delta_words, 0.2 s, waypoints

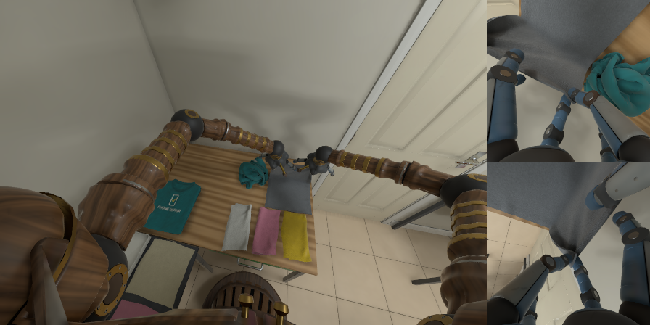R 430 792 637, 21 88 43, 39 -48 79, 0, tips 0 -3 178, 115 0 177, 7 13 184, -116 0 177. L 213 793 678, 22 87 43, -39 48 -78, 0, tips 0 12 182, 116 0 177, 0 -6 182, -116 0 177. Base. Head 11 49. Camera 1773, 0 76 65, 100 0 0

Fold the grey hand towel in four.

R left 4 down 13 near 21 tipaway 1t500511493i501500500m493472483r500500500 L left 6 down 13 near 20 tipaway 0t500479488i500500500m500524486r499500500
